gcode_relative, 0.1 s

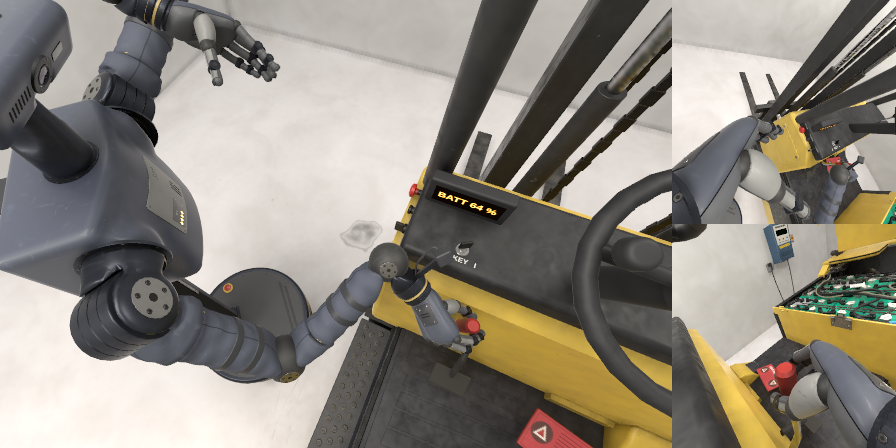R 602 -403 1112, 77 -24 -59, -30 -95 0, 17, tips 16 29 125, 24 61 126, 6 62 125, -10 40 67, -21 39 59. L 340 73 1425, 26 -83 -49, -80 -47 37, 96, tips 15 12 123, 21 -106 124, 4 -106 125, -13 -107 122, -28 -104 102. Camera 336 -422 1766, 12 45 -89, 94 -34 -4

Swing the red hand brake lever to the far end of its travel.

T1 G91 G1 X0.0 Y0.0 Z0.0 A0.0 B0.0 C0.0 S0.0
T1 M100 (thumb) -0.5 1.6 0.0
T1 M100 (index) 0.0 -2.1 0.0
T1 M100 (middle) 0.5 1.3 0.2
